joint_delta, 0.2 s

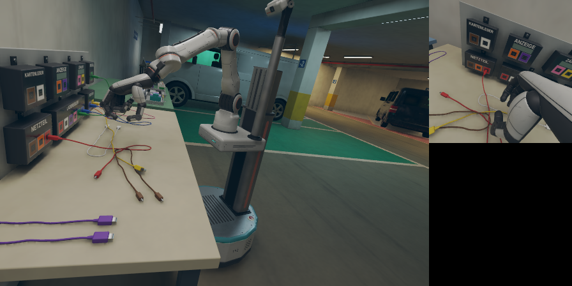R joints -27 21 96 -45 36 70, 704 290 961, 10 26 -96, 93 -36 0, 15, tips 24 41 155, 24 92 157, 8 62 105, -14 57 93, -30 55 84. Torso joints 448. Base. Camera 827 1142 1210, -50 -80 -31, -86 47 18

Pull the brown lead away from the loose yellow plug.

R476559454532459458499t500500500i501500500m500500500r500500500l500500500 B500500500
